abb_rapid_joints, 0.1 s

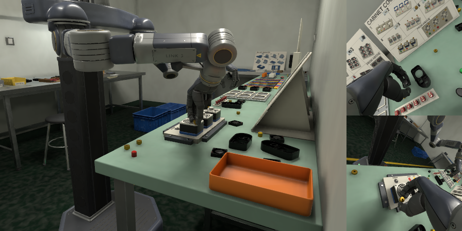R joints 28 85 -85 54 120 -101 -104, 510 -142 69, 0 1 -100, -69 73 1, 17, tips 15 31 124, 23 63 125, 6 62 125, -10 40 66, -22 39 59. L joints 87 65 -66 106 64 -81 8, 452 406 99, 0 0 -100, -100 0 0, 23, tips 15 -28 124, 24 -66 126, 6 -66 126, -10 -40 66, -21 -39 59. Torso joints 476. Base. Camera 775 -791 267, -45 85 -26, 88 47 0
T_ROB_R: MoveAbsJ [27.8,85.2,-85.3,54.2,119.7,-100.6,-103.6], vmax, fine, tool0;
T_ROB_R: g_MoveTo 17.2;
T_ROB_R: Set_thumb [15.2,30.6,124.1];
T_ROB_R: Set_index [23.3,63.1,125.0];
T_ROB_R: Set_middle [6.4,62.4,125.4];
T_ROB_R: Set_ring [-10.1,40.1,65.8];
T_ROB_R: Set_little [-21.5,38.7,59.3];
T_ROB_L: MoveAbsJ [86.5,65.0,-66.4,105.7,64.1,-80.6,7.5], vmax, fine, tool0;
T_ROB_L: g_MoveTo 23.2;
T_ROB_L: Set_thumb [15.4,-27.9,124.3];
T_ROB_L: Set_index [23.6,-66.1,125.8];
T_ROB_L: Set_middle [6.0,-66.1,125.7];
T_ROB_L: Set_ring [-10.1,-39.9,66.2];
T_ROB_L: Set_little [-21.1,-39.4,59.5];
Set_torso [475.8];
Set_base [0.0,0.0,0.0];

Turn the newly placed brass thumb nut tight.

T_ROB_R: MoveAbsJ [17.6,87.4,-89.0,44.1,115.7,-113.1,-127.8], vmax, fine, tool0;
T_ROB_R: Set_thumb [14.8,30.8,124.1];
T_ROB_R: Set_ring [-10.2,40.1,65.8];
T_ROB_R: Set_little [-21.2,38.6,59.2];
T_ROB_L: MoveAbsJ [86.7,64.7,-66.7,105.7,63.9,-80.4,7.4], vmax, fine, tool0;
T_ROB_L: g_MoveTo 22.6;
T_ROB_L: Set_thumb [16.1,-28.6,123.9];
T_ROB_L: Set_middle [5.9,-66.1,125.7];
T_ROB_L: Set_ring [-10.1,-39.8,66.2];
T_ROB_L: Set_little [-20.8,-39.4,59.5];
Set_torso [477.8];
Set_base [-0.1,0.1,0.0];
